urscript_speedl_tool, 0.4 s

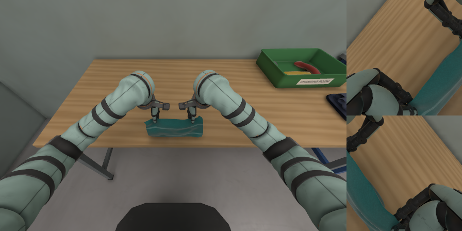R 74 422 316, 1 96 -28, -15 28 95, 1, tips 11 28 105, 20 41 105, 4 43 107. L -72 423 314, -1 96 -28, -12 -28 -95, 0, tips 13 -32 105, 19 -42 105, 4 -44 105. Base. Head 0 43. Camera 540, 0 79 62, 100 0 0

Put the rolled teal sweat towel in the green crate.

speedl(in_tool([-0.002, 0.018, -0.048, 0.63, 0.09, 0.03]), a=5) # right
rq_move(255) # right
set_thumb([0.000, 0.000, 0.000]) # right
set_index([0.000, 0.000, 0.000]) # right
set_middle([0.000, 0.000, 0.000]) # right
speedl(in_tool([-0.002, -0.018, -0.050, -0.62, 0.09, -0.01]), a=5) # left
rq_move(255) # left
set_thumb([0.000, 0.000, 0.000]) # left
set_index([0.000, 0.000, 0.000]) # left
set_middle([0.000, 0.000, 0.000]) # left
set_base([0.000, 0.000, 0.000])
set_head([0.00, 0.00])
